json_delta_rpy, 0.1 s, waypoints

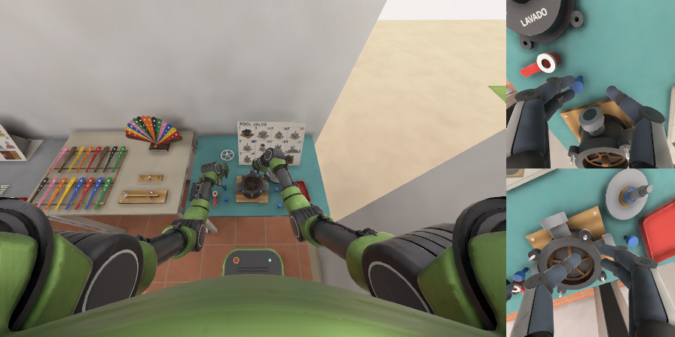R 569 -44 915, -1 -6 -100, -25 -97 6, 28, tips 0 -23 145, 12 22 147, -12 22 146. L 568 182 855, -5 2 -100, 91 -42 -5, 45, tips 0 32 145, 12 -31 146, -12 -31 147. Base. Head 0 60. Camera 101 1 1819, 50 0 -87, 0 -100 0

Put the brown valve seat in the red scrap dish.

{"right": {"position": {"x": -29.0, "y": 54.1, "z": -12.2}, "rotation": {"roll": -0.1, "pitch": 0.2, "yaw": 14.8}, "grip": 0.23, "thumb": {"thumb_x": 0.0, "thumb_y": 0.1, "thumb_z": 0.0}, "index": {"index_x": 0.0, "index_y": 0.5, "index_z": 0.1}, "middle": {"middle_x": 0.0, "middle_y": 0.6, "middle_z": 0.8}}, "left": {"position": {"x": -0.9, "y": 0.7, "z": -0.2}, "rotation": {"roll": 0.1, "pitch": 0.1, "yaw": -0.6}, "grip": 0.35, "thumb": {"thumb_x": 0.0, "thumb_y": -0.2, "thumb_z": 0.0}, "index": {"index_x": 0.0, "index_y": 0.3, "index_z": -0.1}, "middle": {"middle_x": 0.0, "middle_y": 0.9, "middle_z": 0.0}}, "base": {"forward": -0.1, "left": -0.2, "turn_left": 0.0}, "head": {"pan": -0.1, "tilt": 0.0}}
